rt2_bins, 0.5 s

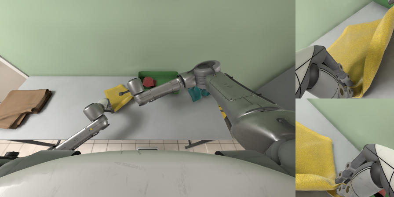R 555 109 888, -1 0 -100, 97 26 -1, 0, tips 17 39 135, 27 54 136, 7 57 136, -11 51 132. L 458 287 824, 3 1 -100, -98 -18 -3, 2, tips 16 -37 135, 24 -54 136, 6 -58 135, -12 -51 132. Base. Head 0 57. Camera 124 2 1493, 54 0 -84, 0 -100 0

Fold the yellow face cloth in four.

0 131 133 166 128 127 122 255 128 128 128 128 128 128 128 128 128 128 128 128 142 147 176 127 134 118 255 128 128 128 128 128 128 128 128 128 128 128 128 128 128 128 128 128
